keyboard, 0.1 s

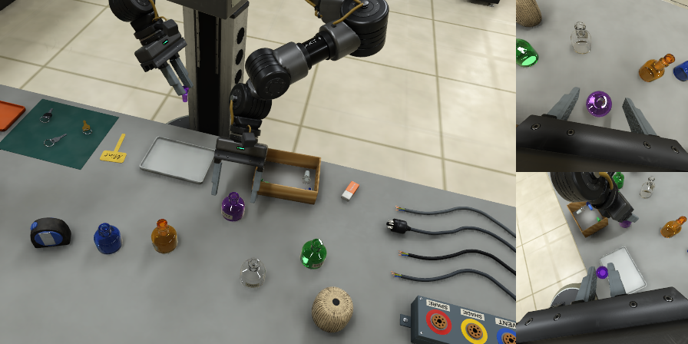R -124 607 783, 50 82 -27, -47 0 -88, 21. L 7 739 579, -11 77 -62, -98 0 18, 78. Camera 1613, 6 75 66, 100 -8 0

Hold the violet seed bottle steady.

R> x21 L> a1 f12 s1 x12
